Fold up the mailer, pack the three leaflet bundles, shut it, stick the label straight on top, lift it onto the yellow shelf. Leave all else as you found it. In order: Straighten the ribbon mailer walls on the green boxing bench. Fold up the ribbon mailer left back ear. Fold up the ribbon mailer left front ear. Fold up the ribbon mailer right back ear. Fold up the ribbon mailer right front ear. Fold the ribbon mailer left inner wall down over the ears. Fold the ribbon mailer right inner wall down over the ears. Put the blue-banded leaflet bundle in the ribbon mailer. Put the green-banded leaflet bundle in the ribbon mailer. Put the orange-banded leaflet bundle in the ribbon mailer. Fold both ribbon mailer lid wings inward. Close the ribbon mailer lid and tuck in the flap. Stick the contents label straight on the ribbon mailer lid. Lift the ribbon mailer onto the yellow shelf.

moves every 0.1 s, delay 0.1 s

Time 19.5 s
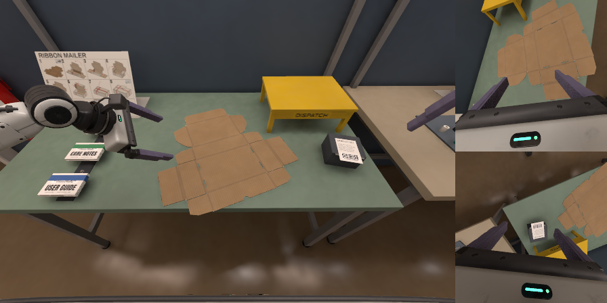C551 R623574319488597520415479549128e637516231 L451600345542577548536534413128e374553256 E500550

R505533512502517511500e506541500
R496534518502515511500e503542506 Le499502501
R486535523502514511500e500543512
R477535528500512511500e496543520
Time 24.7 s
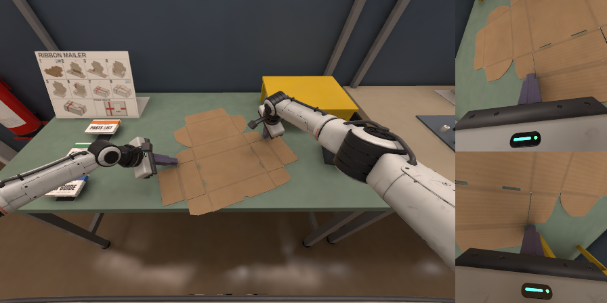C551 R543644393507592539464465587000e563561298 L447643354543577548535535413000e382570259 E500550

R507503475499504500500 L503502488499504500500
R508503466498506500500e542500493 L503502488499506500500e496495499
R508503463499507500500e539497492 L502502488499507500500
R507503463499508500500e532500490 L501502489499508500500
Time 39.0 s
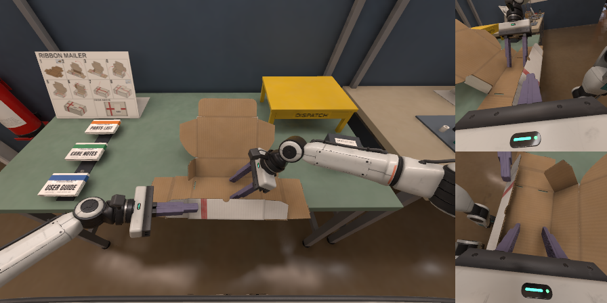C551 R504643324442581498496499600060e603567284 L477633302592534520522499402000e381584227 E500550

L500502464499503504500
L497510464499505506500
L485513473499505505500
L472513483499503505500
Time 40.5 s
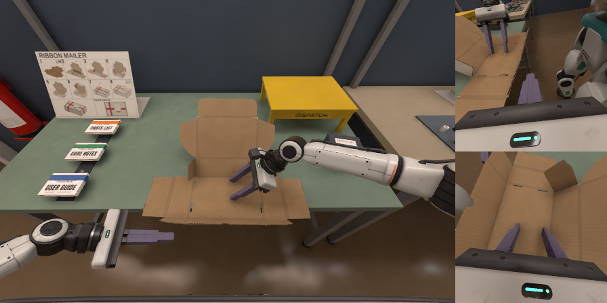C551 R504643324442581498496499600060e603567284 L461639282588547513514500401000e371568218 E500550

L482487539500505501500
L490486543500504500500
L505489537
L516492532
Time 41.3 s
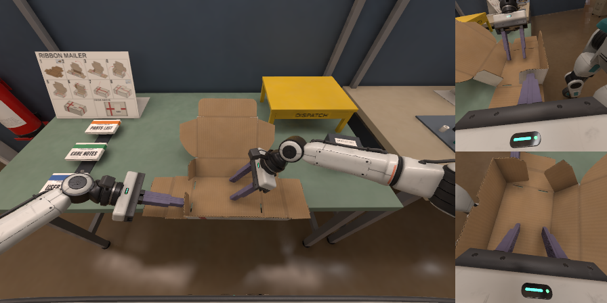C551 R504643324442581498496499600060e603567284 L468632306588547508509500400000e378579234 E500550

L530512494
L524514488
L516513486
L509509491
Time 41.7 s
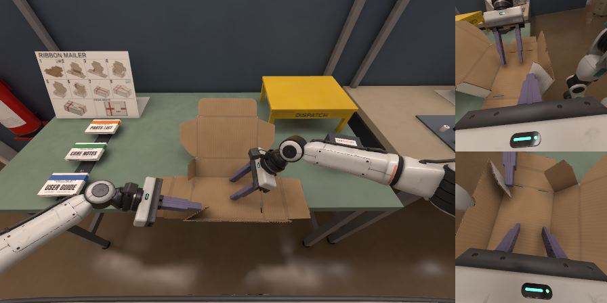C551 R504642324442581498496499600060e603567284 L480637303588547508509500400000e382584237 E500550

L501502499
L490493509
R505509495499499500460 L479486516
R520492497499503505460 L472485514
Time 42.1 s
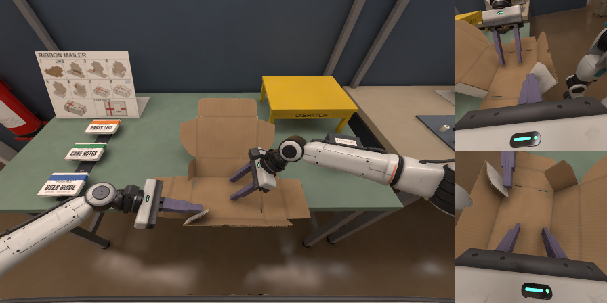C551 R504642324441581498496500600060e603567284 L478636304588547508509500400000e382584236 E500550

R539474501500508510460 L470486510500501502500
R552471515501509509460 L475480515499503512500
R560487524500507503475 L483473524498504522540
R561496528500506501500e517490484 L505468525498505529540e514493549
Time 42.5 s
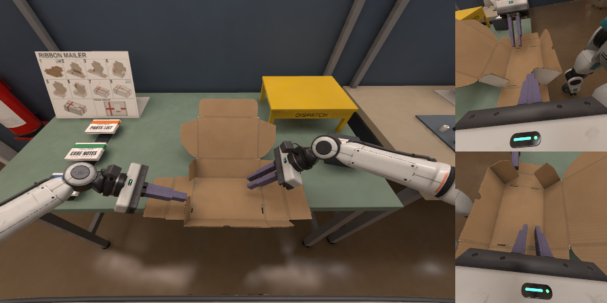C551 R522634327433574504506500600020e616564274 L467628310582557505506500400000e378577239 E500550

R560497527500505500500 L526468522499506532540e540514562
R560496527500506500500 L544492517501503532540e559520567
R560498529500506500500 L554525510501501530500
R539511535500504500500 L543548503501500519500
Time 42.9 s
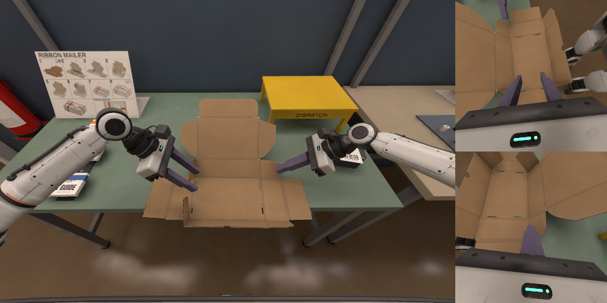C551 R548633340434574510515500599000e622561268 L479621319548588500500500400051e392579264 E500550

R510527542 L521557501501500507500
R478526530 L506552499500500501500
R454513507 L501536498
R461498488 L501519498
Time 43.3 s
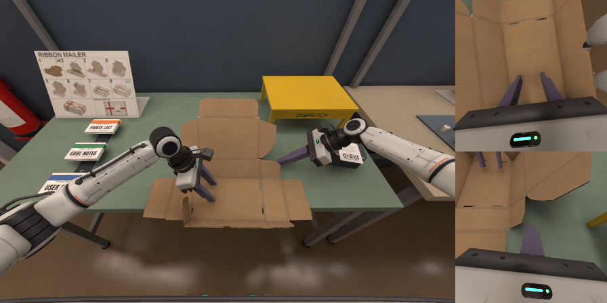C551 R549641353433574511517501599000e613566276 L488642319537593500500500400051e407586270 E500550

R486487479e517489489
R499482476
R496482472 L501508498
R487483473501500504500
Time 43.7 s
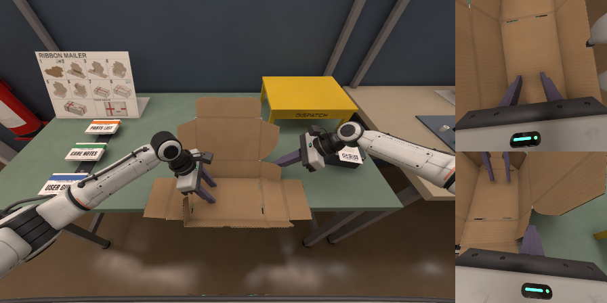C551 R542635344434574512518500598000e617563273 L488643320537593500500500400050e407587270 E500550

R478486476501500509500
R471492481502499515500
R466498488503499520500
R466506495503499520500
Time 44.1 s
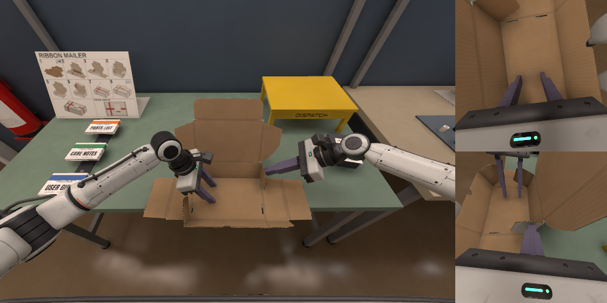C551 R532630334423563514517500598000e623564265 L488643320537593500500500400050e407587270 E500550

R469512502503500514500
R474516506501500508500
R480517510
R488514509
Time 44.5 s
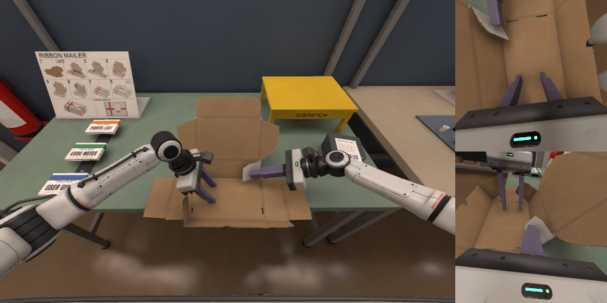C551 R520635335413547515517500599000e616576264 L488643320537593500500500400050e407587270 E500550

R495507504
R506496497
R517485491e519485491
R526481492500500495500
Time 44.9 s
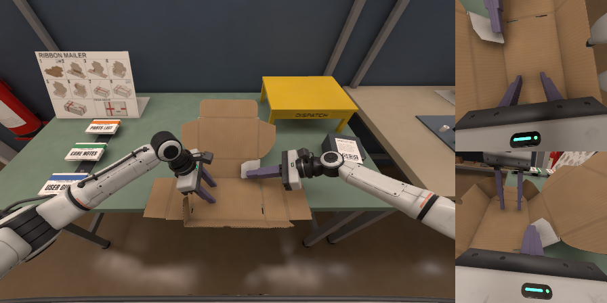C551 R520636335413547515517500599000e613578266 L488643320537593500500500400050e407587270 E500550

R530485496498500489500
R523491499498500489500
R511497500
R503500500499500499500
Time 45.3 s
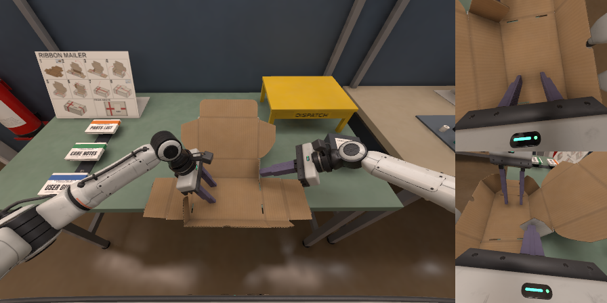C551 R530630333420558515518499598000e622567264 L488643320537593500500500400050e407587270 E500550

R500501501
hold
hold
R502500498500499499500
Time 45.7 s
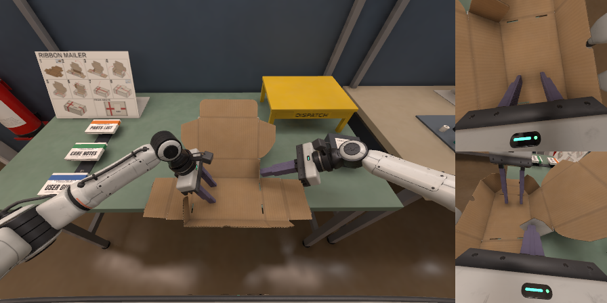C551 R530630333420558514518500598000e622567264 L488643320537593500500500400050e407587270 E500550

R511500482499497494500
R521499465498495488500
R526499457498494486500
R527499457498495487500
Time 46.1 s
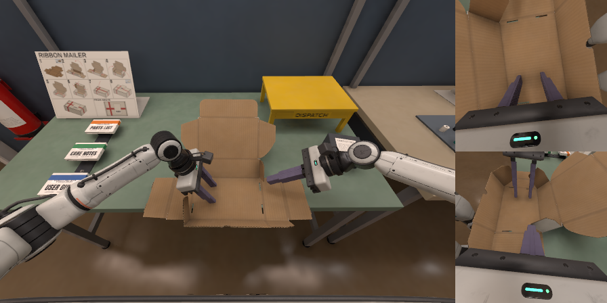C551 R536629323427567510513499599000e627562260 L488643320537593500500500400050e407587270 E500550

R529502458498497492500
R530504458
R531505458499499500500
R528506458
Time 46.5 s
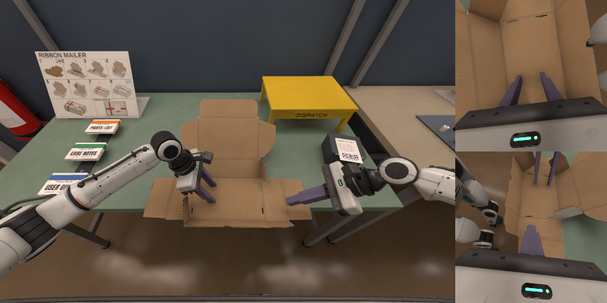C551 R549630304434574507509499600000e635552247 L488643320537593500500500400050e407587270 E500550

R513514452
R494521449
R470517472
R455507501
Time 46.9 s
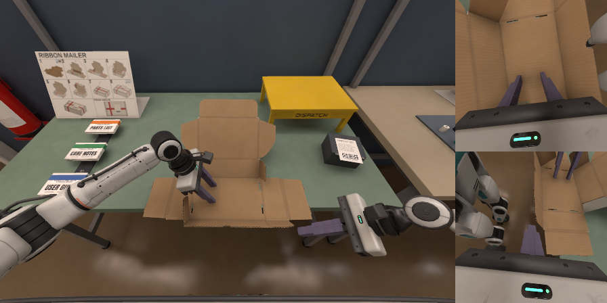C551 R552637284433574506509500600000e639544235 L488643320537593500500500400050e407587270 E500550

R470497520e493518525
R495489527
R502487532
R495489534500500501500
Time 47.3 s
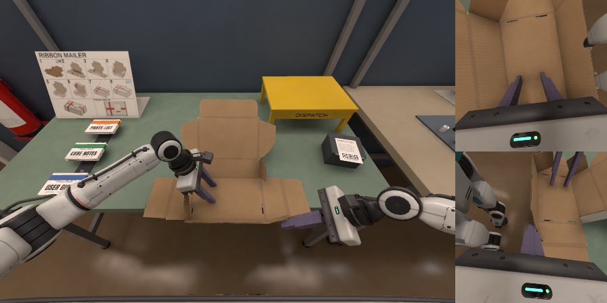C551 R542635292433574506509500600000e637550243 L488643320537593500500500400050e407587270 E500550

R484492533501500506500
R476495527502500511500
R470500518502500517500
R467503511502501521500
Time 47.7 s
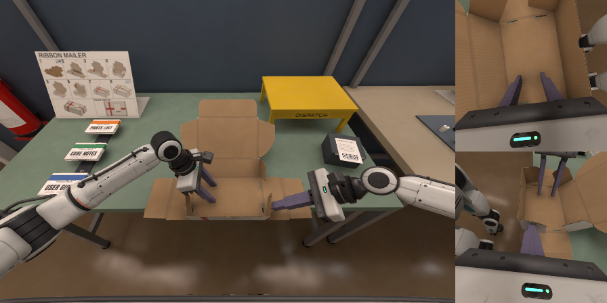C551 R534632304425566506508500600000e633556250 L488643320537593501501500400050e407587270 E500550

R468508502502501517500
R471513495502501511500
R476514489501500506500
R483513487
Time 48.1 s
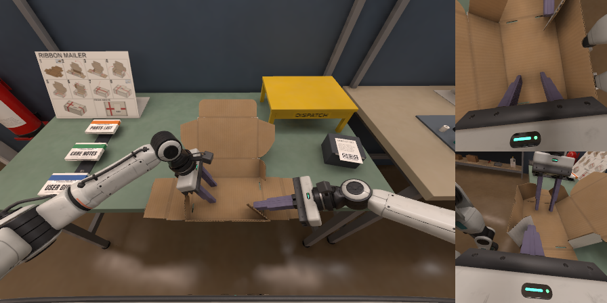C551 R521636304412547507508500600000e628569251 L488643320537593501501500400050e407587270 E500550

R491509491
R499502498
R510493508
R521486516500500498500
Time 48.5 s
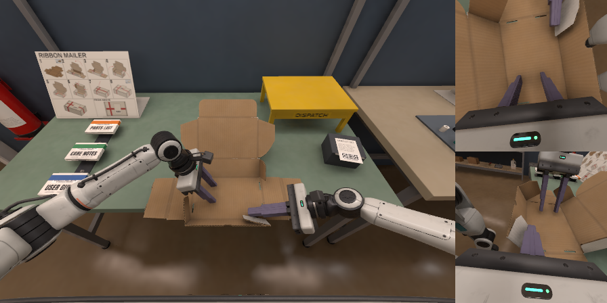C551 R518638302412547507508500600000e626572251 L488643320537593501501500400050e407587270 E500550

R529485513499500492500
R531485508498500487540e514466503
R530475509498499486540
R527464514499497486540
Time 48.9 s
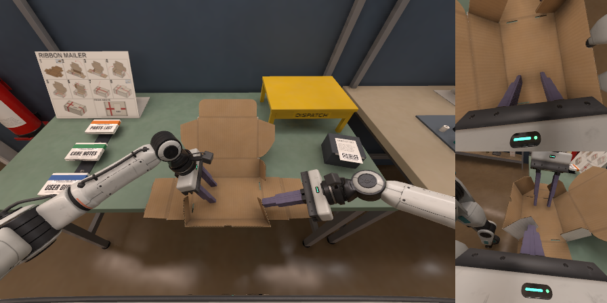C551 R530630307419558507508500600000e631562251 L488643320537593501501500400050e407587270 E500550

R515465517498495479540
R503474520498494471540
R497484521498496466540
R494492519498497464540
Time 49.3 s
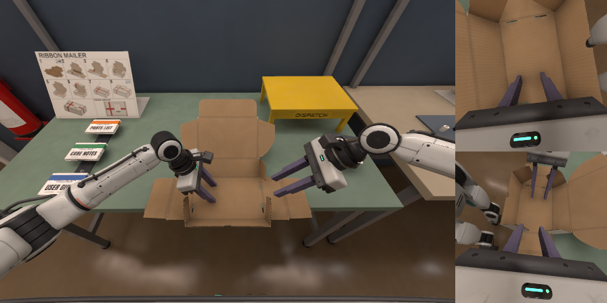C551 R536617314444583501501500600053e630552260 L488643320537593501501500400050e407587270 E500550

R492502516499499464540
R490508513500500466540e443487558
R493506507500500478526
hold
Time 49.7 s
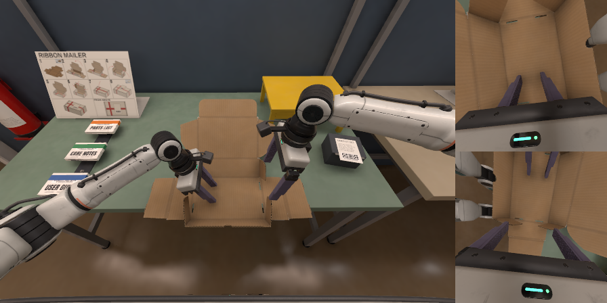C551 R532617320490600500500500600128e609547286 L488643320537593501501500400050e407587270 E500550

hold
R500501500
hold
hold
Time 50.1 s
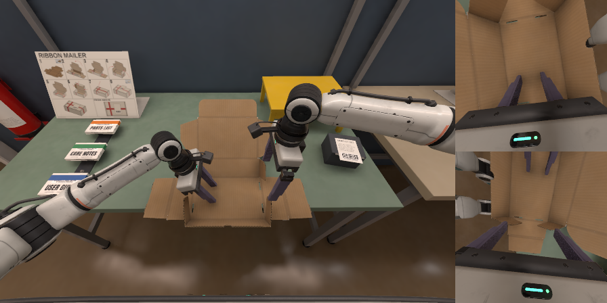C551 R532618321493600500500500600128e605546289 L488643320537593501501500400050e407587270 E500550

R499501501
R499502501
hold
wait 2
R502511501500499500500
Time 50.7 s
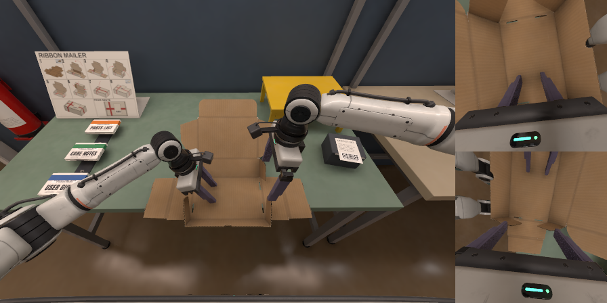C551 R532618321493600500500500600128e605546289 L488643320537593501501500400050e407587270 E500550

R504521500500499500492
R503518498500499500500
R501509494500499500472 L500504497500500500470
R501510492 L498481494
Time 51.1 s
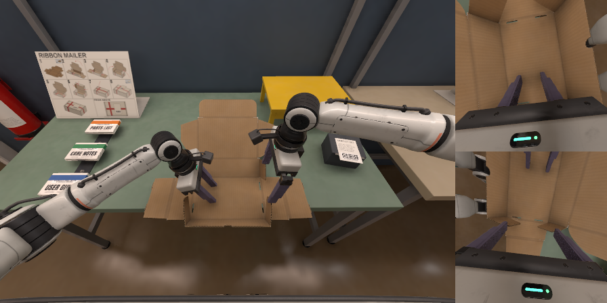C551 R533623321493600501499498600128e606548289 L488643320537593501501500400050e407587270 E500550

R501510493497500500464 L495455491500501499460
R501510495 L485443492506512495460e473479499
R499508497498500499480 L474449491512524492475
R499510498 L463465492518528490500
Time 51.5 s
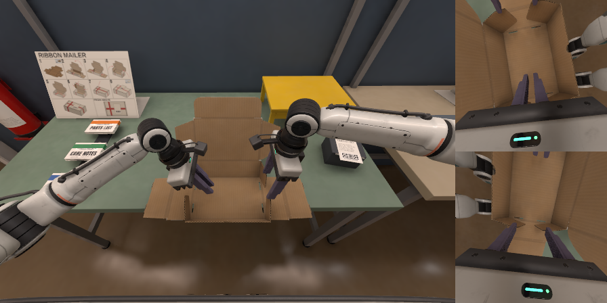C551 R533624319492600501498499600079e606549288 L485628317540592502494505400004e401582270 E500550

R499509499499500500484 L455481492521529489500
R499511499 L450493491522528490500
R498509499 L447500491523527491500
R499509499 L447510489523524492500
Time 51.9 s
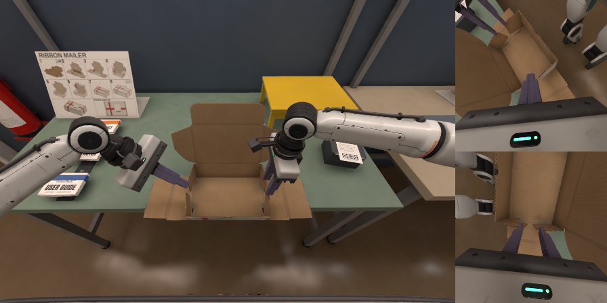C551 R532626319493600500498500600042e606550288 L467617313554583509458537417000e380573252 E500550

L447519488521520494500
L450526486520516497500
L453531484519514498500
L455534483517512499500
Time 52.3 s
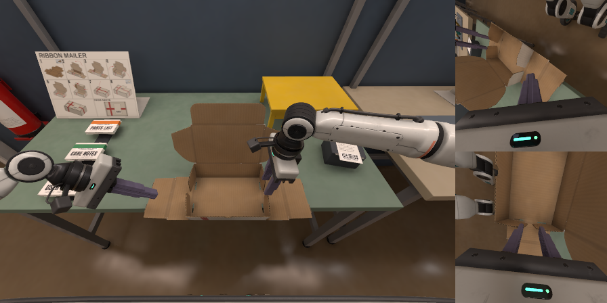C551 R532627319492600500498500600042e605551288 L444625307565574517441563450000e368557230 E500550

L456533483516511500500
L466532487514509500500
L485531494508505499500
L499530498502502498500e507529497
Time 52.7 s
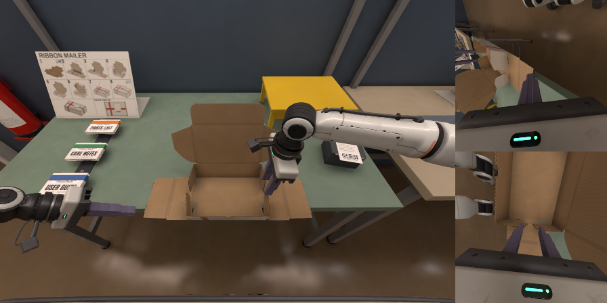C551 R532627319492600500498500600042e605551288 L426639300569568524436573476000e366550224 E500550

L504530500500500498500
L503524501500500499500
L502513500
L501503501500500500500
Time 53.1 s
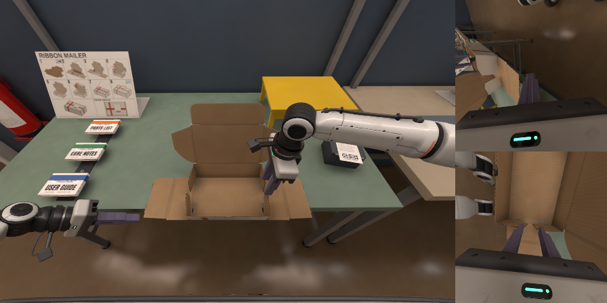C551 R532627319492600500498500600042e605551288 L426651299572565524438576479000e369563223 E500550

L500500501
hold
L507501501
L521503502
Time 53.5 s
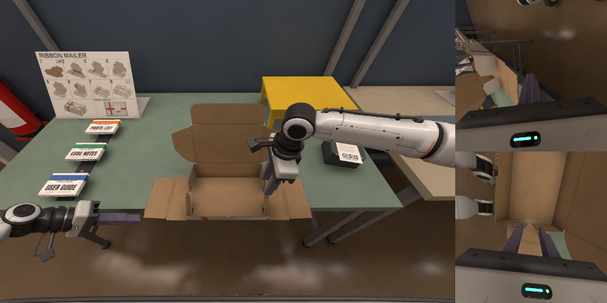C551 R532627319492600500498500600042e605551288 L426652299572565525438576479000e369564223 E500550

L526498503
L517486502
L507473501
L504465501
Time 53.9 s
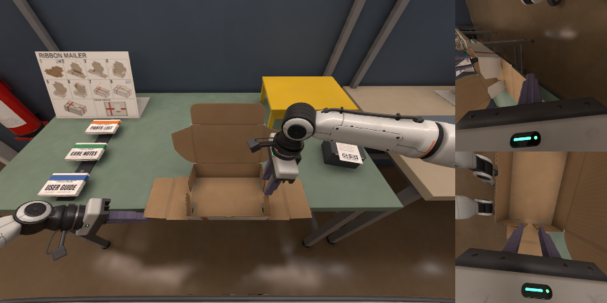C551 R532627319492600500498500600042e605551288 L434648300571566525438575479000e369564223 E500550

L505463501499501501500
L508463501499503502500
L513464503499504503500
L518467506499505503500
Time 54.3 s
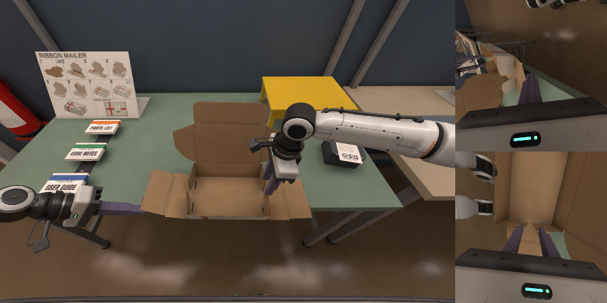C551 R532627319492600500498499600042e605551288 L437632300570568522435574480000e366550225 E500550

L522471510499507504514
L525477517498508508512
L525483523497509512532
L525488528498510515500
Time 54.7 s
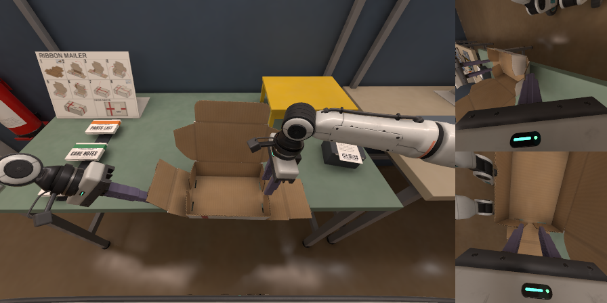C551 R532627319492600500499499600042e605551288 L446620306565575513426566486000e367555230 E500550

L525492531498511519540
L525495532498511523540
R501510499499500499492 L525496527499508523527
R501512499 L526497517500504519500
